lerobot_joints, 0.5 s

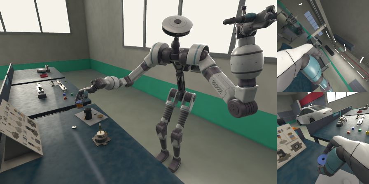R joints 33 46 -7 104 8 -68 108, 773 -535 132, 67 18 -73, 25 -97 -1, 27, tips 22 25 153, 22 88 154, 9 56 79. L joints 59 46 32 134 36 -89 97, 556 523 741, 94 -35 -2, -35 -93 -13, 119, tips 21 13 152, 30 -130 154, 6 -130 154. Torso joints 485. Base. Camera 1276 626 667, -69 -63 -35, -67 74 0
{"right_j1.pos": 33.2, "right_j2.pos": 45.6, "right_j3.pos": -6.8, "right_j4.pos": 103.5, "right_j5.pos": 7.6, "right_j6.pos": -68.1, "right_j7.pos": 108.4, "right_grip.pos": 22, "right_thumb_x.pos": 21.5, "right_thumb_y.pos": 25.3, "right_thumb_z.pos": 153.0, "right_index_x.pos": 22.1, "right_index_y.pos": 88.5, "right_index_z.pos": 154.3, "right_middle_x.pos": 8.7, "right_middle_y.pos": 56.0, "right_middle_z.pos": 78.5, "left_j1.pos": 59.3, "left_j2.pos": 46.1, "left_j3.pos": 32.2, "left_j4.pos": 133.8, "left_j5.pos": 35.7, "left_j6.pos": -88.8, "left_j7.pos": 96.7, "left_grip.pos": 100, "left_thumb_x.pos": 21.4, "left_thumb_y.pos": 13.5, "left_thumb_z.pos": 151.9, "left_index_x.pos": 29.9, "left_index_y.pos": -129.6, "left_index_z.pos": 153.6, "left_middle_x.pos": 5.8, "left_middle_y.pos": -130.1, "left_middle_z.pos": 154.5, "t1.pos": 485.1, "forward.pos": 0.0, "left.pos": 0.0, "turn_left.pos": 0.0}

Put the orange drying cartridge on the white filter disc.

{"right_j1.pos": 40.2, "right_j2.pos": 44.5, "right_j3.pos": -11.8, "right_j4.pos": 108.3, "right_j5.pos": 12.1, "right_j6.pos": -73.1, "right_j7.pos": 103.5, "right_grip.pos": 9, "right_thumb_x.pos": 23.1, "right_thumb_y.pos": 41.5, "right_thumb_z.pos": 149.9, "right_index_x.pos": 24.3, "right_index_y.pos": 73.6, "right_index_z.pos": 151.2, "right_middle_x.pos": 8.7, "right_middle_y.pos": 55.5, "right_middle_z.pos": 78.9, "left_j1.pos": 59.3, "left_j2.pos": 46.1, "left_j3.pos": 32.2, "left_j4.pos": 133.9, "left_j5.pos": 35.7, "left_j6.pos": -88.8, "left_j7.pos": 96.7, "left_grip.pos": 100, "left_thumb_x.pos": 21.3, "left_thumb_y.pos": 13.5, "left_thumb_z.pos": 151.9, "left_index_x.pos": 29.9, "left_index_y.pos": -129.5, "left_index_z.pos": 153.6, "left_middle_x.pos": 5.8, "left_middle_y.pos": -130.0, "left_middle_z.pos": 154.5, "t1.pos": 485.0, "forward.pos": -0.1, "left.pos": 0.2, "turn_left.pos": 0.0}
